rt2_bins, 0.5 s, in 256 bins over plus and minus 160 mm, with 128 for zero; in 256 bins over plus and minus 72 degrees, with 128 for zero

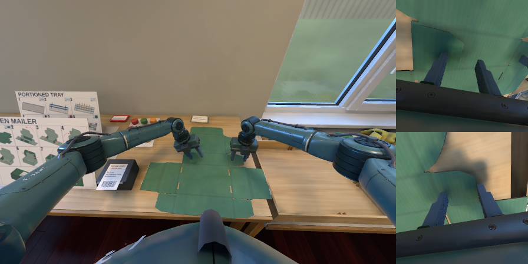R 555 -160 26, 0 4 -100, 1 -100 -4, 51. L 551 52 32, 1 -41 -91, 1 -91 42, 48. Base. Camera 111 5 575, 75 6 -66, 8 -100 0

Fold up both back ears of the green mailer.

0 128 156 162 136 128 128 143 128 128 128 128 128 128 144 128 128 128
